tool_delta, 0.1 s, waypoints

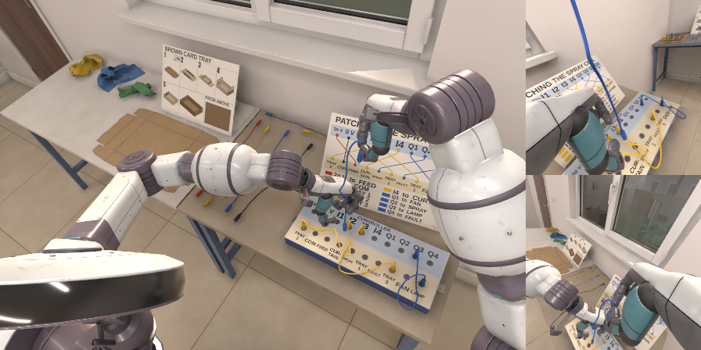R 131 571 497, -29 96 1, 6 1 100, 0, tips 24 45 134, 28 65 136, 9 56 79. L 100 895 528, 13 96 -26, -89 0 -46, 19, tips 24 -30 133, 25 -86 135, 9 -54 93. Base. Camera 1084, -11 78 62, 99 14 0

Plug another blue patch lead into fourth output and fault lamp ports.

R500500500500500500500t500506497i501494497m500499501 L506501504500500500493t500495500i501505500m500501499 B499500500
